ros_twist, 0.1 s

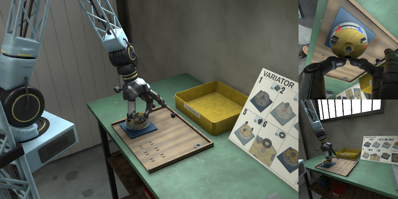R 478 -162 69, 4 -25 -97, 100 10 1, 10, tips 0 -18 158, 30 109 169, 0 14 160, -30 110 168. Camera -338 -911 759, 66 58 -48, 62 -78 -9

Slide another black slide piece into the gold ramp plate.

twist: {linear: {x: 0.000, y: 0.000, z: 0.000}, angular: {x: 0.00, y: 0.00, z: 0.00}}
gripper: {position: 0.007}
thumb: {thumb_x: 0.000, thumb_y: -0.011, thumb_z: 0.005}
index: {index_x: 0.000, index_y: 0.000, index_z: 0.000}
middle: {middle_x: 0.000, middle_y: 0.016, middle_z: 0.005}
ring: {ring_x: 0.000, ring_y: 0.000, ring_z: 0.000}
